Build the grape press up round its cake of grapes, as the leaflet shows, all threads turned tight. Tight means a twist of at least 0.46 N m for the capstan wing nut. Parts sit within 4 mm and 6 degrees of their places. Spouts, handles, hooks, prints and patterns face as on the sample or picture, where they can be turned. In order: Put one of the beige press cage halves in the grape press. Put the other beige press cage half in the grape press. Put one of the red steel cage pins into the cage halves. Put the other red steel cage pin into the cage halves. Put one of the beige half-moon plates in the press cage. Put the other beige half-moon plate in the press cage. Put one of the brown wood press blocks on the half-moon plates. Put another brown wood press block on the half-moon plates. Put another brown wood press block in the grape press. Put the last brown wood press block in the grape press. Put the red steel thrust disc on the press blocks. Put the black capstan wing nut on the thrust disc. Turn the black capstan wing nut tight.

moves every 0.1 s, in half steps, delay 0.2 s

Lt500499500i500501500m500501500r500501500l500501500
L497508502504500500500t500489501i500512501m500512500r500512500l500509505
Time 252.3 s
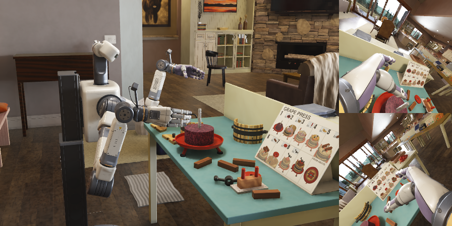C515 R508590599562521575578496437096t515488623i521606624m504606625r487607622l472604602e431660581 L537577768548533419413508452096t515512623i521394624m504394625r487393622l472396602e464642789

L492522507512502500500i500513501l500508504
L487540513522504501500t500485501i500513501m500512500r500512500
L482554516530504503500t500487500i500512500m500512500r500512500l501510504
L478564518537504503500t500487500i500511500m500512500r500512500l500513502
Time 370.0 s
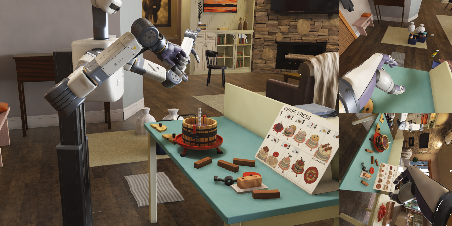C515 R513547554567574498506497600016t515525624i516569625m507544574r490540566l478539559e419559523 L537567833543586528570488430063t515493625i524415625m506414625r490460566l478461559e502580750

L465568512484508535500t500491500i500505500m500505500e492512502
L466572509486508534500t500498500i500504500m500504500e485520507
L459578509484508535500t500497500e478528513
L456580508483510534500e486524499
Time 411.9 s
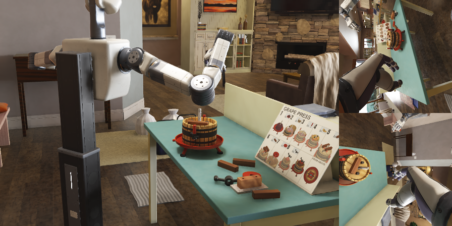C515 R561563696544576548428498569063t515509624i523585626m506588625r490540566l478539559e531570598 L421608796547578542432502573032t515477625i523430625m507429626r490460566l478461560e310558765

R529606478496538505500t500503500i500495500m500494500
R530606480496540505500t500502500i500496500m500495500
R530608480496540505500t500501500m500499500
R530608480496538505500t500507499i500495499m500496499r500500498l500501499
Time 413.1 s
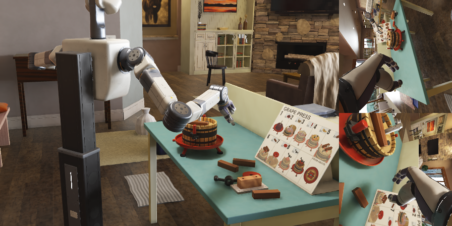C515 R580629681554584500501499600041t515519624i523575625m506575625r490540566l479539559e507595593 L421608796547578542432502573032t515477625i523430625m507429626r490460566l478461560e310558765

R533606480501536506500e468562547
R529600482500528504500
R522592487499520503500
R515572491
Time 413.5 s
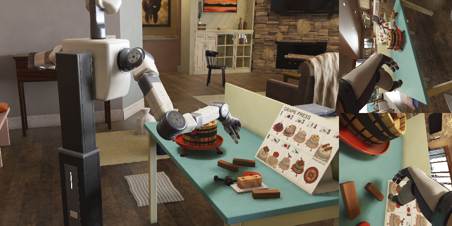C515 R586650677548587488525500597041t515519624i523575625m506575625r490540566l479539559e501607602 L421608796547578542432502573032t515477625i523430625m507429626r490460566l478461560e310558765

R509550495
R503524498
R502508499
hold
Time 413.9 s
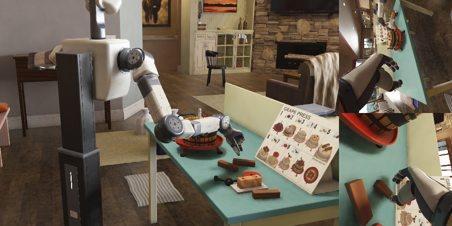C515 R588661676548587485529500596041t515519624i523575625m506575625r490540566l479539559e500610605 L421608796547578542432502573032t515477625i523430625m507429626r490460566l478461560e310558765

hold
R500500500
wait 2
R502514499
R504528500500502500500
R508540498
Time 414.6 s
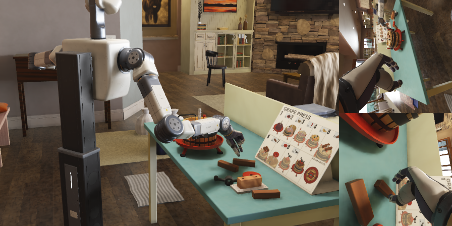C515 R589662675548587486529500596041t515519624i523575625m506575625r490540566l479539559e500610605 L421608796547578542432502573032t515477625i523430625m507429626r490460566l478461560e310558765

R509542499
R506538499
R504530500
R503516498
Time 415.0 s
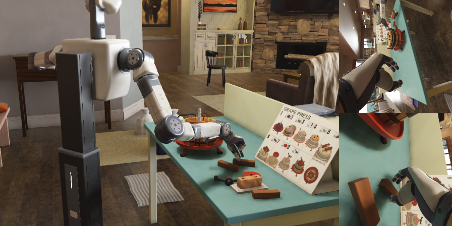C515 R590670675547587485530500595041t515519624i523575625m506575625r490540566l479539559e500611608 L421608796547578542432502573032t515477625i523430625m507429626r490460566l478461560e310558765

hold
R500500500
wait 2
Rt500505500i500496500m500495500
hold
Rt500505500i500496500m500495500
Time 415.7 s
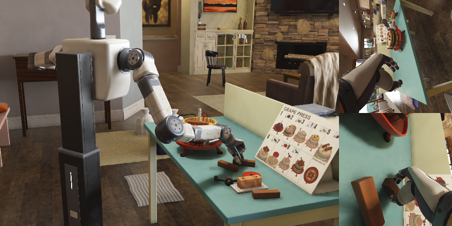C515 R591672675548587485530500595041t515519624i523575625m506575625r490540566l479539559e501611608 L421608796547578542432502573032t515477625i523430625m507429626r490460566l478461560e310558765

Rt500504500i500496500m500495500
Rt500504500i500496500m500495500
Rt500504500i500496500m500495500
Rt500504500i500496500m500495500
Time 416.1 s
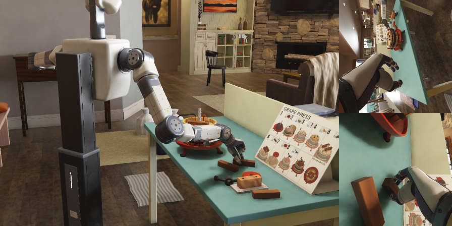C515 R591672675548587485530500595029t515525624i523569625m506568625r490540566l479539559e501611608 L421608796547578542432502573032t515477625i523430625m507429626r490460566l478461560e310558765

Rt500499500i500496500m500500499
Rt500502499i501500500m500498499
Rt501511497i500497499m500495498r500500499l500500499
Rt502520495i499494498m500491497r500500497l500500497
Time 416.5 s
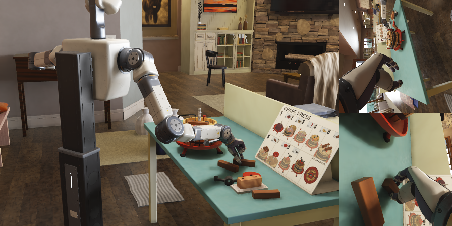C515 R591672675548587485530500595026t515525625i524566625m506566625r490540566l479539559e501611608 L421608796547578542432502573032t515477625i523430625m507429626r490460566l478461560e310558765

Rt502524493i498490497m500488496
R498492501r500500497l501500497
R499476503i499489497r500500497l501501497
R492456514m499488495r500500497
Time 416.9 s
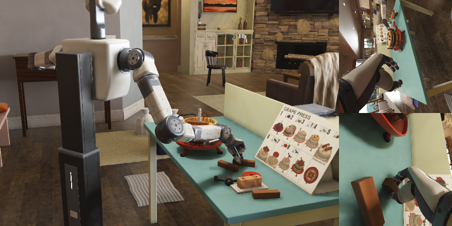C515 R590672675548587485530500595022t516528624i523566625m507565625r490540563l479539557e501611608 L421608796547578542432502573032t515477625i523430625m507429626r490460566l478461560e310558765

R477440532r500500497l500500498e484510508
R463430551r500500497l500500498e481518519
R456424566
R458418570499502498500
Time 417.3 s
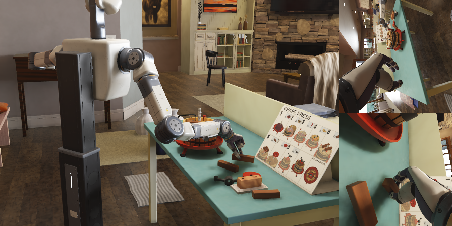C515 R587663679547587485530500595022t515528624i524565625m507565625r490540560l479539554e498613609 L421608796547578542432502573032t515477625i523430625m507429626r490460566l478461560e310558765

R463418569r500501498l500501499
R464414568
R467412565
R468410564r499501499l500501499
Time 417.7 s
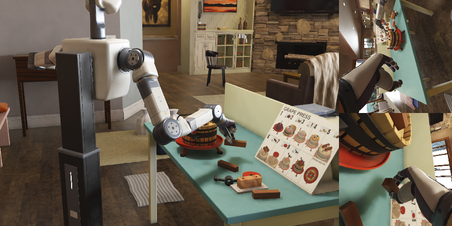C515 R579647693548586484531500595022t515528624i524565625m507565625r491540558l479540552e499616616 L421608796547578542432502573032t515477625i523430625m507429626r490460566l478461560e310558765

R472408561
R473408563
R473408563r500502499
R469410565501502502500e544494581
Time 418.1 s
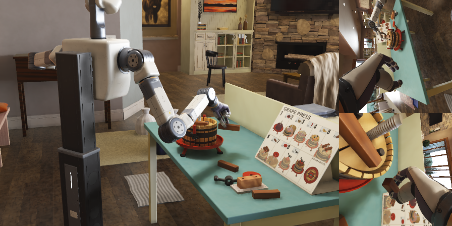C515 R573628706548586484531500595022t515528624i524565625m507565625r490541556l478541551e507616626 L421608796547578542432502573032t515477625i523430625m507429626r490460566l478461560e310558765

R467412565e541492587
R460420569e536488590
R450430572e528486593
R439458572
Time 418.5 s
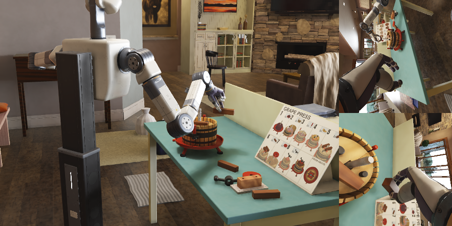C515 R567611719547587484532500595022t515528624i524565625m507565625r490543556l478541551e516614643 L421608796547578542432502573032t515477625i523430625m507429626r490460566l478461560e310558765

R426496568
R420536558
R422564545500502500500
R434578526
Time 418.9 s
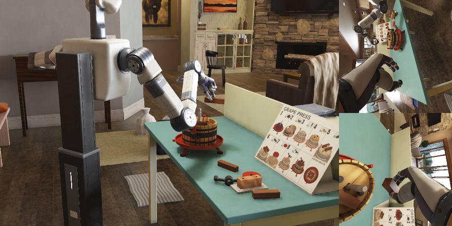C515 R554605733547587484532500595022t515528624i524565625m507565625r490543556l478541551e514615656 L421608796547578542432502573032t515477625i523430625m507429626r490460566l478461560e310558765

R452582510
R468576498
R485558490
R492536491
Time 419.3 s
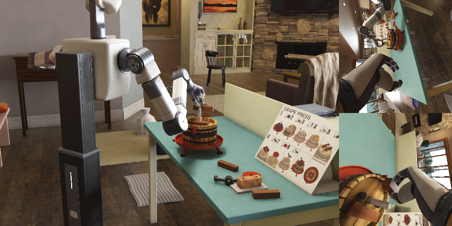C515 R542620738547587483533500594022t515528624i524565625m507565625r490543556l478541551e505621652 L421608796547578542432502573032t515477625i523430625m507429626r490460566l478461560e310558765

hold
hold
hold
hold
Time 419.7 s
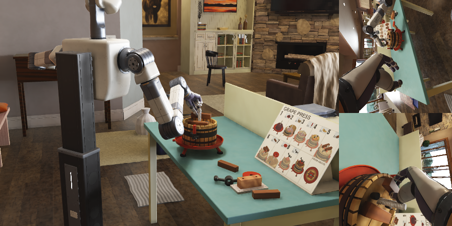C515 R540627736547587484533500595022t515528624i524565625m507565625r490543556l478541551e503622649 L421608796547578542432502573032t515477625i523430625m507429626r490460566l478461560e310558765

R502500499
hold
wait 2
R498510497501498497500
R498520492500496496500
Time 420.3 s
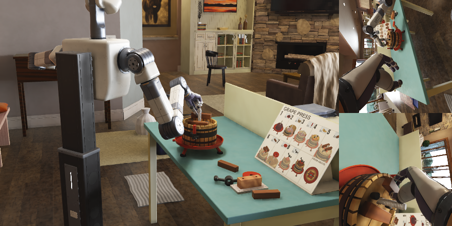C515 R540627736547587484533500595022t515528624i524565625m507565625r490543556l478541551e503622649 L421608796547578542432502573032t515477625i523430625m507429626r490460566l478461560e310558765

R497528490500496496500
R497528490501498495500
R499526494
R501520497
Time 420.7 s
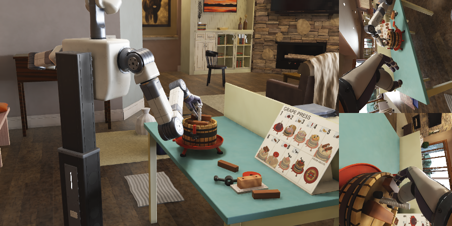C515 R540631735550585485531499595022t515528624i524565625m507565625r490543556l478541551e501622644 L421608796547578542432502573032t515477625i523430625m507429626r490460566l478461560e310558765

hold
hold
hold
hold
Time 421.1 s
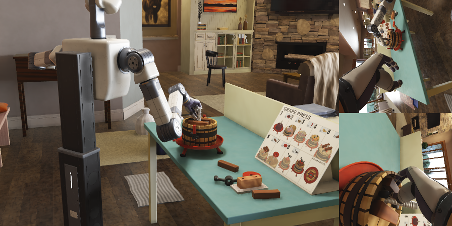C515 R540634734551585485531498595022t515528624i524565625m507565625r490543556l478541551e500622642 L421608796547578542432502573032t515477625i523430625m507429626r490460566l478461560e310558765

hold
Rt501512497i499495498m500494498
Rt499500500i500499500m500499500
R500502500t500498500i500502500m500502500
Rt500496500i500504500m500504500
hold
Ri500502500
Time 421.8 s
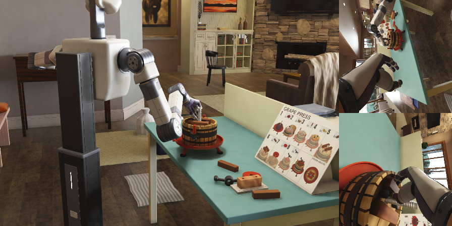C515 R540634734551585485531498595026t515525624i524567625m507567626r490543556l478541551e500622642 L421608796547578542432502573032t515477625i523430625m507429626r490460566l478461560e310558765

Ri500501500m500502500r500499502l501498502
Rr500498506l500498505
R497490499r500499504l501498505
R492474502r500499503l500499503
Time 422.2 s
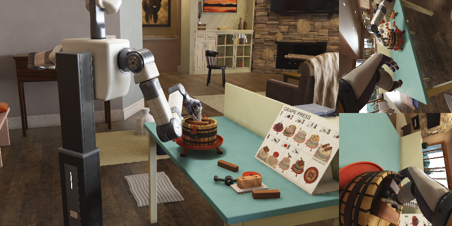C515 R540634734551585485531498595032t515523624i524570625m507571626r490542558l479540553e500622642 L421608796547578542432502573032t515477625i523430625m507429626r490460566l478461560e310558765

R490452503498498501500r500498504l500500502
R489434502l500500502
R497416495495498503500
R508402486489498504500r500500502l501500502
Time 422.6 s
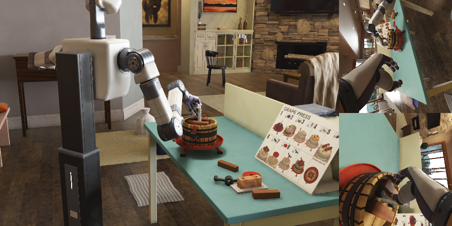C515 R538626735551585485530499595032t515523624i524570625m507571626r490539563l478539557e502622646 L421608796547578542432502573032t515477625i523430625m507429626r490460566l478461560e310558765

R524398474483496506500
R539406460477492509500r500501501l500500502
R549426442472490512500r500501501l500500501
R555456429468486517500e565454496
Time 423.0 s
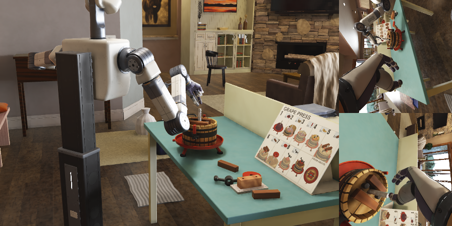C515 R542606729548585478526510596032t515523624i524570625m507571626r490540565l479539559e513616656 L421608796547578542432502573032t515477625i523430625m507429626r490460566l478461560e310558765

R557488416469486521500e575444443
R559510408472484524500e577434400
R557526400477486523500e564430370
R549538400481486523500e543430362
